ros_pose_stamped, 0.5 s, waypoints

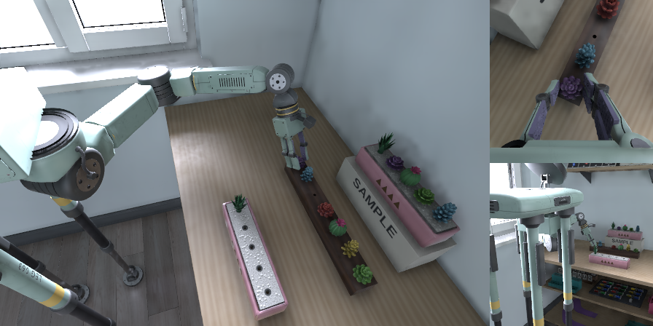R 799 13 830, 19 -45 -87, -92 -39 0, 42. Base. Camera 447 -439 1423, 24 61 -75, 95 -32 4
pose: {position: {x: 0.7988, y: 0.0128, z: 0.8298}, orientation: {x: 0.806, y: -0.536, z: 0.209, w: 0.139}}
gripper: {position: 0.0418}
base: {forward: 0.0000, left: 0.0000, turn_left: 0.000}

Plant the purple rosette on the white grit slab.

pose: {position: {x: 0.7930, y: 0.0090, z: 0.8834}, orientation: {x: 0.806, y: -0.536, z: 0.209, w: 0.139}}
gripper: {position: 0.0384}
base: {forward: -0.0002, left: 0.0001, turn_left: 0.000}
